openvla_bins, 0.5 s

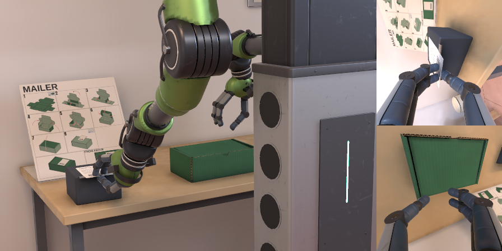R 115 -9 1831, -35 93 10, -81 -25 -52, 36, tips 0 -27 145, 12 25 146, -12 26 146. L -215 123 1502, -60 21 77, 17 98 -13, 0, tips 0 7 145, 12 -8 146, -12 -6 146. Base. Camera 492, -3 -98 -20

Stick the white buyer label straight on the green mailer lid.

128 128 128 128 128 128 72 128 128 128 128 128 128 128 128 128 128 128 128 128 128 128 0 128 128 128 128 128 128 128 129 128 128 128 128
